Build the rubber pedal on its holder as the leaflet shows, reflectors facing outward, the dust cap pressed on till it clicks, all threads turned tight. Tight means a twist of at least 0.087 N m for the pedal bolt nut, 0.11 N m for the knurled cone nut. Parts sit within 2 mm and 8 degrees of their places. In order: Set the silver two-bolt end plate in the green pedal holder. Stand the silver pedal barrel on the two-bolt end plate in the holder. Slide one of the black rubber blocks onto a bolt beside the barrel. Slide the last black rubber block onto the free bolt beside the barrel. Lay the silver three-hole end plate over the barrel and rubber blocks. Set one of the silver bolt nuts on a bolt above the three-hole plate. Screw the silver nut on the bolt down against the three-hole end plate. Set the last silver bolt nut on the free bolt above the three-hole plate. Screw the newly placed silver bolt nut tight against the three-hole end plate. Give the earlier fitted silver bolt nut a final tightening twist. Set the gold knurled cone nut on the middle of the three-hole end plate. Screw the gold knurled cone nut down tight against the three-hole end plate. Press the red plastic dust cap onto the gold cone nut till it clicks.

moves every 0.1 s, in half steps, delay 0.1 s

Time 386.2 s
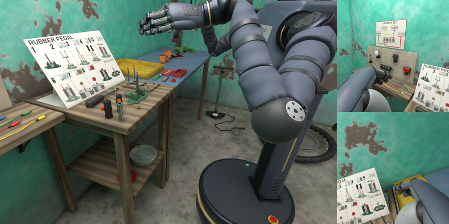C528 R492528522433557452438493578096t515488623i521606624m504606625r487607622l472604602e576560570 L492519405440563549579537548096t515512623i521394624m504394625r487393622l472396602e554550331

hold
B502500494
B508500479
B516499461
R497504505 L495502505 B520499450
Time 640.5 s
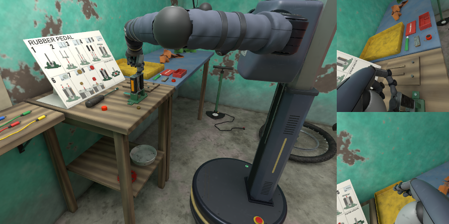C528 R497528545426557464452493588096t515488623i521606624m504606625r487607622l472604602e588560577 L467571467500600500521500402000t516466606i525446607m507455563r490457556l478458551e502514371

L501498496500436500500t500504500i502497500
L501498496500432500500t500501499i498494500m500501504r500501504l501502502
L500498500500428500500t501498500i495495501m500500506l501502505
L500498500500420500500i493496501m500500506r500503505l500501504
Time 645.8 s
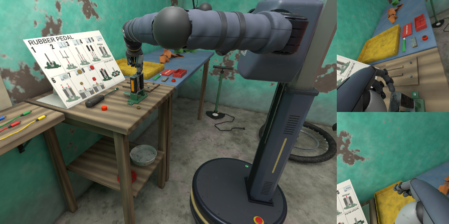C528 R497528545426557464452493588096t515488623i521606624m504606625r487607622l472604602e589559577 L467571467500600500513500401007t517469606i521438608m507456568r490458560l478460554e502514371

L500490498502462501500i498500500m500501504l500501504
L501494498505448503500m500501503r500502503l500501504
L501498498505440503500i499500500r500500502e507486486
L503498497507434502500m500500501r500500501e502526489
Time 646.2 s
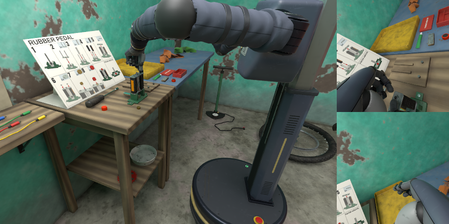C528 R497528545426557464452493588096t515488623i521606624m504606625r487607622l472604602e589559577 L467569466498600502543503410006t517468606i518438608m506457574r490460565l478461559e503508369

L501498498507432502500
L498498499505442505500
L500498500503458503500
L500498500502478501500
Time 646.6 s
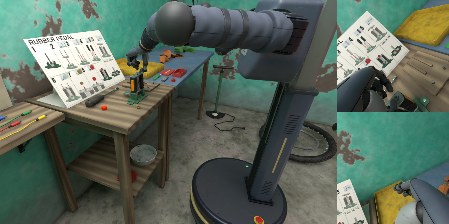C528 R497528545426557464452493588096t515488623i521606624m504606625r487607622l472604602e589559577 L467569466494600505578508438006t517468606i518438608m506457574r490460566l478461560e503512369

hold
hold
hold
L500506500
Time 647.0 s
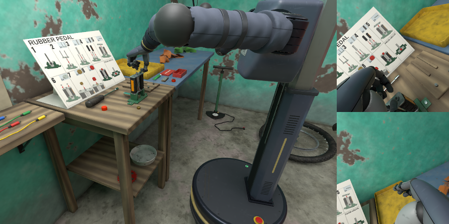C528 R497528545426557464452493588096t515488623i521606624m504606625r487607622l472604602e589559577 L467569466493600505582509443006t517468606i518438608m506457574r490460566l478461560e502512370

L500510502
L500512500
L500512500
L500508500
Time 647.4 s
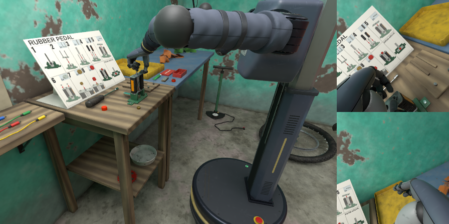C528 R497528545426557464452493588096t515488623i521606624m504606625r487607622l472604602e589559577 L467571466493600505582509443006t517468606i518438608m506457574r490460566l478461560e502513370

hold
hold
Lt500497501i500504500
Lt500496501i500505500
Lt501496501i501505500
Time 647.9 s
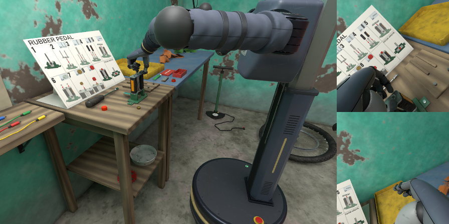C528 R497528545426557464452493588096t515488623i521606624m504606625r487607622l472604602e589559577 L467571466493600505582509443003t517466606i518440608m506457574r490460566l478461560e502514370

Lt501502500i501505500
Li501505500
Lt501502500i500500499
Lt500497499i500501498m500500499r500500499l501500499
